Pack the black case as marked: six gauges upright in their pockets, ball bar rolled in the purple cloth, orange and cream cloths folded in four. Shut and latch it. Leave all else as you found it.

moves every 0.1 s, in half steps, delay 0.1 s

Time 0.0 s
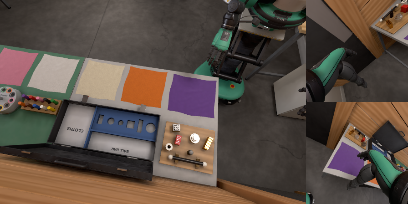C569 R586666378500600500468500405096t515488623i521606624m504606625r487607622l472604602e554622478 L668661313500600501532499595096t515512623i521394624m504394625r487393622l472396602e748652359

hold
B500498500
B502494501
B503487502
B505480503
R494502500 L494500500 B506473503
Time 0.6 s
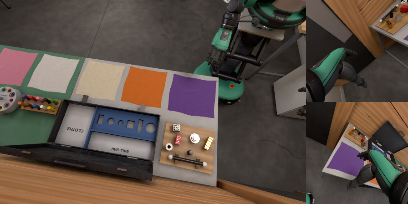C569 R583666378500600500468500405096t515488623i521606624m504606625r487607622l472604602e550622478 L666661313499600501532499595096t515512623i521394624m504394625r487393622l472396602e744652360

B509467504
B510461505
B512456507
B512451507
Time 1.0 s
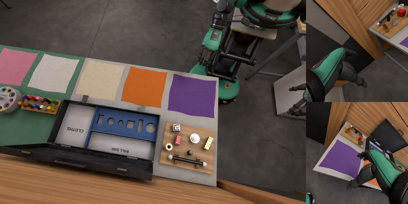C569 R570666378500600500469500405096t515488623i521606624m504606625r487607622l472604602e534622477 L653661314499600501531499595096t515512623i521394624m504394625r487393622l472396602e730652362

B514445508
B515440508
B517436509
B517433509
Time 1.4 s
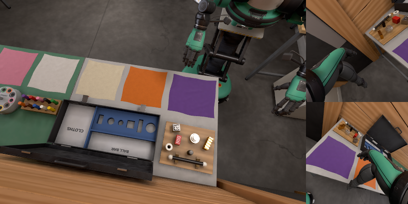C569 R549666377500600500472500404096t515488623i521606624m504606625r487607622l472604602e510622475 L633660315499600501529499596096t515512623i521394624m504394625r487393622l472396602e708652364

B518430510
B519427510
B519425510
B519424510
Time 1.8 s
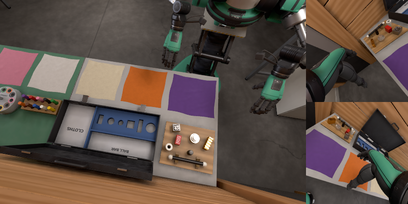C569 R522666376500600500474500403096t515488623i521606624m504606625r487607622l472604602e479622473 L608661316499600501526499596096t515512623i521394624m504394625r487393622l472396602e681652367

B520424511
B520423511
B520423511
B519425510
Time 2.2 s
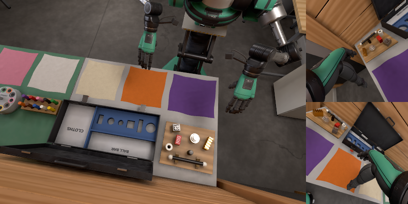C569 R492666373500600500477500403096t515488623i521606624m504606625r487607622l472604602e447622469 L580661316500600501523499597096t515512623i521394624m504394625r487393622l472396602e652652370

B519427510
B518429510
B518431510
B517435509
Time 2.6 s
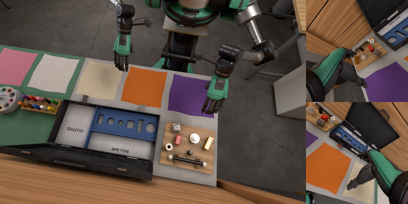C569 R464666370500600500480500402096t515488623i521606624m504606625r487607622l472604602e417622465 L554661315500600501521499598096t515512623i521394624m504394625r487393622l472396602e624652371

B516439508
B514443508
B513448507
B512453507
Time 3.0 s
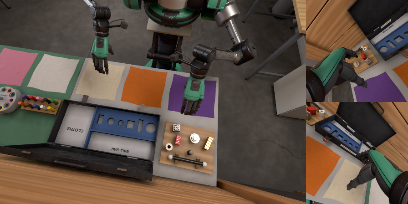C569 R441667367500600500482500402096t515488623i521606624m504606625r487607622l472604602e393622460 L532661314500600501518499598096t515512623i521394624m504394625r487393622l472396602e602652372

B511459506
B509465505
B507471504
B505477503
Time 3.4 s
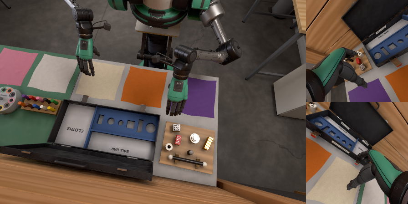C569 R426667364500600500484500401096t515488623i521606624m504606625r487607622l472604602e378622457 L518661313500600501517499599096t515512623i521394624m504394625r487393622l472396602e588652372

B504484502
B502491501
hold
hold
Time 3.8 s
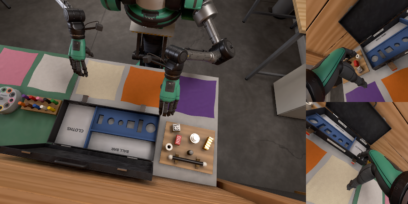C569 R421667363500600500484500401096t515488623i521606624m504606625r487607622l472604602e373622457 L512661313500600501516499599096t515512623i521394624m504394625r487393622l472396602e584652372

hold
hold
hold
hold
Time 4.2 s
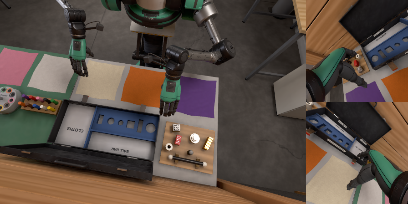C569 R421666364500600500484500401096t515488623i521606624m504606625r487607622l472604602e373622457 L513661313499600501516499599096t515512623i521394624m504394625r487393622l472396602e584652372

B505498500
B513495500
B522491500
B525489500
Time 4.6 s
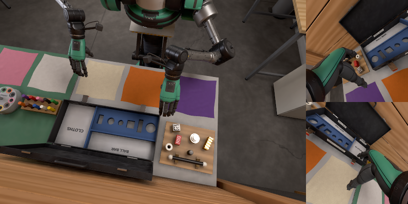C569 R420666362500600499484499401096t515488623i521606624m504606625r487607622l472604602e371622453 L512660311499600500516500599096t515512623i521394624m504394625r487393622l472396602e582652368

B522491500
B513495500
hold
hold
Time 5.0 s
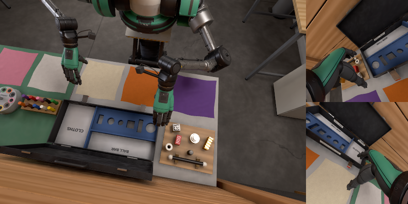C569 R414667352500600501484501401096t515488623i521606624m504606625r487607622l472604602e367622447 L506661302500600502516498599096t515512623i521394624m504394625r487393622l472396602e578652362

hold
hold
hold
hold
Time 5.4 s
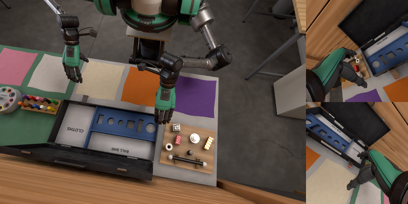C569 R416666354500600500484500401096t515488623i521606624m504606625r487607622l472604602e368622447 L507660304499600501516499599096t515512623i521394624m504394625r487393622l472396602e579652362

hold
hold
hold
hold
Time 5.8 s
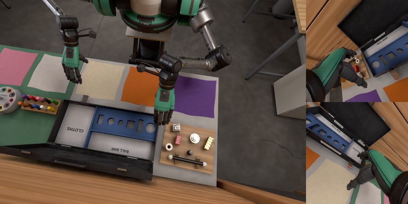C569 R415666354500600500484500401096t515488623i521606624m504606625r487607622l472604602e368622447 L507660303499600501516499599096t515512623i521394624m504394625r487393622l472396602e578652362

hold
Lr500504501
Li501500500m501500500r500524499l501512505
Li502500500m502500500r501557481l504543504
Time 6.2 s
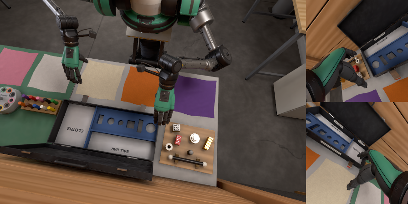C569 R415666354500600500484500401096t515488623i521606624m504606625r487607622l472604602e368622447 L507661303500600501516499599096t515512623i521394624m504394625r488396622l472396603e578652362

Li502500500r502558455l507562480
Lr503536450l505548456
Lr501510469l502520458
Ll500501477
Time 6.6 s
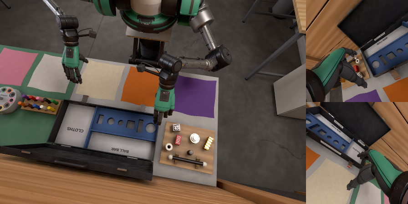C569 R415666354500600500484500401096t515488623i521606624m504606625r487607622l472604602e368622447 L507661303500600501516499599096t515512623i523394624m506394625r490460574l478462574e578652362

Lr500500498l501500495
R498498500 L504502500500504500500t500499500i500502501r500499496l501499497
R488494502500496500500 L512514496498516498500t500494502i500504502m500503501
R480490504500490500500 L520524492498528498500t500497501i500503501m500503500
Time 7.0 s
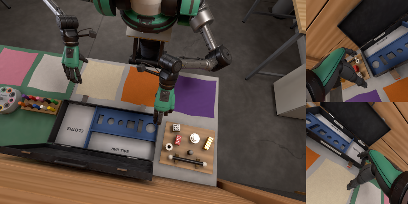C569 R415666354500600500484500401096t515488623i521606624m504606625r487607622l472604602e367624448 L508661303500600501518499598096t515512623i523395625m506394625r490460568l479461561e580653363

R476490503500488500500 L526532493498536498500t500492502i500504501l500500499
R478490504500488500500 L526530493498536498500t500499500i501498499m500499499
R478490504500488500500 L526532491496536498500t500499500i501499499m501500500
R476490503500488500500 L526530491496536498500t500488502i500501500m500507501r500500498l500500499
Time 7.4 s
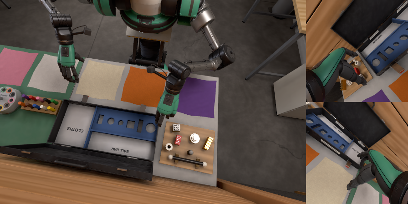C569 R410664355500600500492500400096t515488623i521606624m504606625r487607622l472604602e367637449 L513667301501600499541500591092t515506625i523402627m506396625r490460566l479461559e587655368

R476490503500490500500 L526532491498536498500t500498500i500497499m500504500r500500499l501500500
R476490505502490500500 L526530493498536498500t500499499i500497498m500504500l500500501
R476488505502488502500 L526530493498536498500i501495498m500503500r500500501
R476490503500488502500 L526530493496536498500t500499499i501500498m500505500
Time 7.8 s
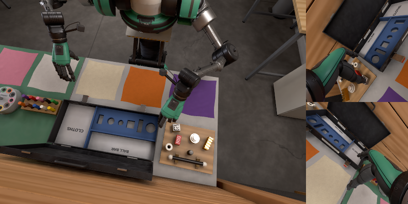C569 R406662356500600500500500400096t515488623i521606624m504606625r487607622l472604602e368645450 L518673299502600496562501578084t515502625i523405627m506401625r490460566l479461559e592657372

R476490503500488500500 L526532491496534498500t500497501i500499499m500502500
R476490505500490500500 L526532491498534498500t500485501i500501500m500506500r500500498l501500498
R474488503500490500500 L526530493498536498500t500497500i500498499m500503500r501500500l501500500
R476490503500488500500 L526530493498536498500t500500499i500504499m500505500r500500501
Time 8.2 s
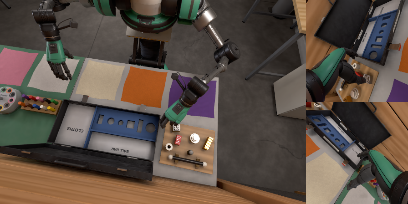C569 R401660356500600500508500400096t515488623i521606624m504606625r487607622l472604602e369650451 L523680298502600494580502561073t515494625i524404627m506407626r490460565l479461559e594658374

R476490503500488500500 L526530493498536498500t500500499i500499500r500500501
R476488503500488500500 L526532491498536496500t501485500i500504501m500509499r500500498l500500498
R476488503500490500500 L526530491496536496500t500499500i500502500m500503500r500500499l500501500
R476490503500490500500 L526530491496536498500t500501500i500507499m500502500
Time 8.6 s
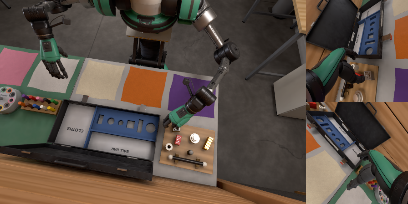C569 R396658357500600500516500401096t515488623i521606624m504606625r487607622l472604602e369652451 L528686296502600492592501539062t516488625i524407627m506414625r490460565l479461559e593660374

R476490503500490500500 L526530493496536498500i500506498r500500501l500500501
R476488503500488500500 L526530493498536498500t500499500i500507499m500503500
R476488503500488500500 L526530493498536496500t500487499i500501500m500508499r500500499l500499499
R478492504500490500500 L522526492498532498500t500501500m500501500r500500499
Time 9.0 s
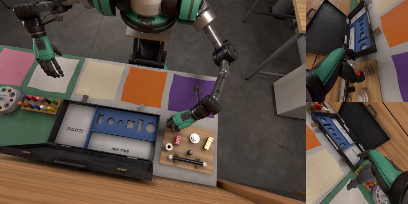C569 R391656358500600500524499403096t515488623i521606624m504606625r487607622l472604602e370652451 L533692294501599489599501515060t515491625i523415625m506416625r490460566l479461560e591661373

L512516496498520498500t500502500i500502500m500499500r500500501l501500500
R496498502 L506506498r500500501l500500501
hold
hold
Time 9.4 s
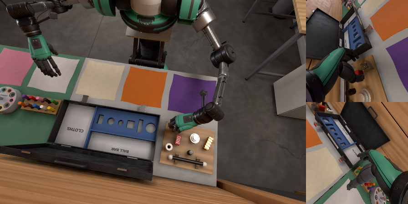C569 R389655358500600499527499404096t515488623i521606624m504606625r487607622l472604602e370653450 L536695293500599488600500503058t515490625i523416625m506417625r490460566l479461560e590661372

Lt500499500i500501500m500501500
L498502500
L498506500
L498510500
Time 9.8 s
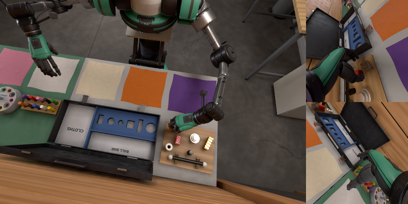C569 R389655358500600499527499404096t515488623i521606624m504606625r487607622l472604602e370653450 L535696293500599488600500503057t515489625i523417625m506417625r490460566l478461560e590661372

L498512500
L496512500
L496512500
L496512500
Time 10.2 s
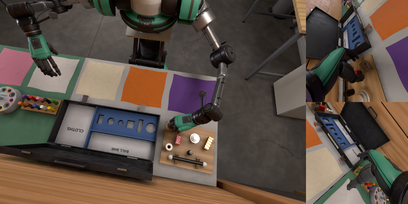C569 R389655358500600499527499404096t515488623i521606624m504606625r487607622l472604602e370653450 L535698293500599488600500503057t515489625i523417625m506418625r490460566l478461560e589662372

L496512500500498500500
L496510500
L498510500
L498512500
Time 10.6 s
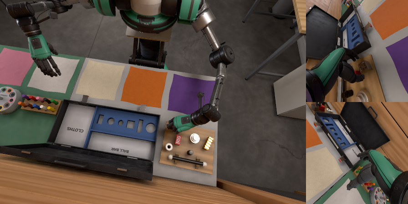C569 R389655358500600499527499404096t515488623i521606624m504606625r487607622l472604602e370653450 L534700293501599488600500504057t515489625i523417625m506418625r490460566l478461560e589663372

L498512500
L498512500
L498512500
L498512500
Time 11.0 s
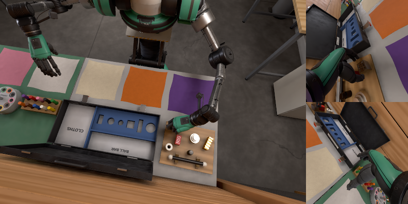C569 R389655358500600499527499404096t515488623i521606624m504606625r487607622l472604602e370653450 L534703293501599488600500504057t515489625i523417625m506418625r490460566l478461560e588664373

L498510500
L498510500
L500512500
L500512500
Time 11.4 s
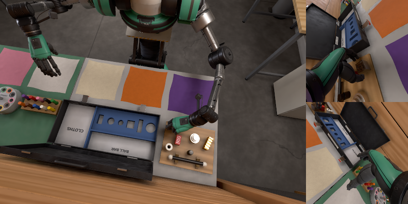C569 R389655358500600499527499404096t515488623i521606624m504606625r487607622l472604602e370653450 L533705293501599488600500504057t515489625i523417625m506418625r490460566l478461560e588664373

L500512500
L500512502e502498500
L500512502
L500512500
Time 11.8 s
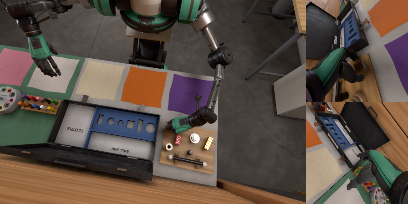C569 R389655358500600499527499404096t515488623i521606624m504606625r487607622l472604602e370652450 L533708293501599488600500504057t515489625i523417625m506418625r490460566l478461560e588664373

L500510500
hold
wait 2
Lt500496500i500505500m500504500
Lt500491500i500510500m500510500
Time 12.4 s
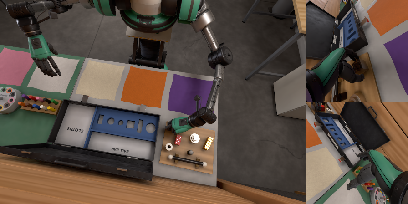C569 R389655358500600499527499404096t515488623i521606624m504606625r487607622l472604602e370652451 L533709293501599488600500504057t515489625i523417625m506418625r490460566l478461560e588665373

L500500500t500489500i500512500m500512500
Lt500489500i500506500m500507500
Lt500496500i501500500m500499500
Lt500491498i500505499m500505498r500500499l501500499
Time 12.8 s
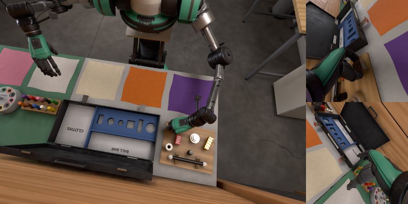C569 R389655358500600499527499404096t515488623i521606624m504606625r487607622l472604602e370652451 L533709293501599488600500504037t515480625i524427625m506427626r490460566l478461560e588665373

Lt502478494i499513497m500512496r500500497l501500497
Lt503467488i498519495m499519493
Lt503466488r500500497l501500497
Lt503465487i498520495m499519494r500500497
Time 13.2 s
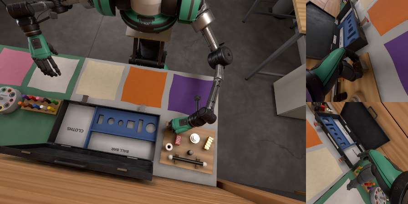C569 R389655358500600500527499404096t515488623i521606624m504606625r487607622l472604602e370652450 L533709293501599488600500504034t515478624i524429625m506429625r490460563l479461557e588665373

Lr500500497l500500498
Lr500500497l500500498
Lt503468489i497517495m500516494r500500497l500500498
Lt503472491i498514496m500514495l500499498
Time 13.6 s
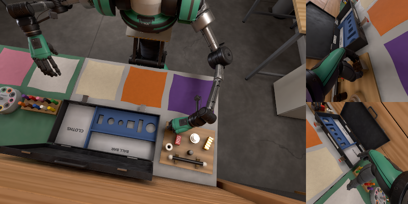C569 R389655358500600499527499404096t515488623i521606624m504606625r487607622l472604602e370652450 L533709293500599488600500504034t515478624i524430625m506430625r491460560l479461554e588665373

Lt502476493i498512497m500511496r500499498l500499498
hold
Lt504465488i498517495m499516494r499499499l500499499
Lt504463487i498518495m499517494r499499499l500499499
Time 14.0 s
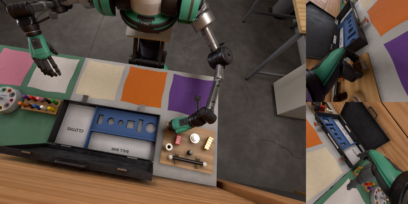C569 R389655358500600499527499404096t515488623i521606624m504606625r487607622l472604602e370652451 L533709293500599488600500504034t515479624i523430625m506430625r490459557l479459552e588665373

L500488500m499517493
L500474500r500499499
L494458500
L488446502
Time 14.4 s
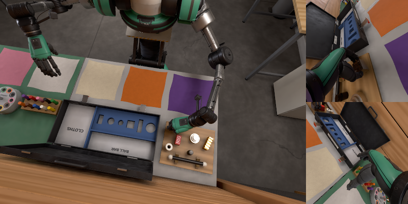C569 R389655358500600500527500404096t515488623i521606624m504606625r487607622l472604602e370652451 L533706293501599488600500504034t515479624i523430625m505430625r490458556l478459551e588664373

L480438502
L476436503
L466440503
L456448505500502500500
